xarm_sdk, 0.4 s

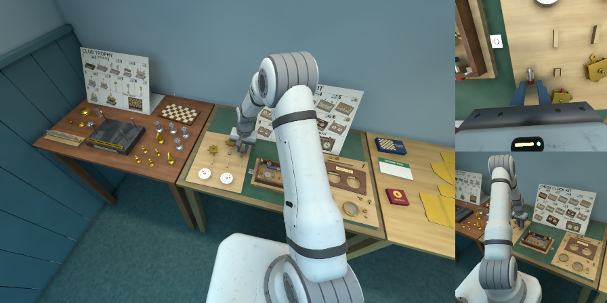R 576 221 32, 0 0 -100, 2 100 0, 24. Base. Camera -3 166 764, 60 13 -79, 21 -98 0
arm.set_servo_cartesian([575.8, 220.6, 32.0, 179.7, -0.3, 178.7])
arm.set_gripper_position(182)
base.move(0.0, 0.0, 0.0)

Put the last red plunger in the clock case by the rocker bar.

arm.set_servo_cartesian([575.5, 220.6, 27.7, 179.7, -0.2, 178.8])
arm.set_gripper_position(66)
